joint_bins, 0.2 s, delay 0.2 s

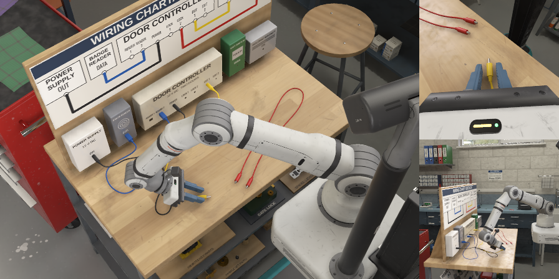R joints -42 63 84 -8 85 -6, 401 267 20, -48 -63 -61, -80 60 0, 26. Torso joints 580. Base. Camera -303 753 1517, 46 -35 -81, -63 -77 -3

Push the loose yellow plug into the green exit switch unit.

128 128 128 128 128 128 0 128 128 128 128
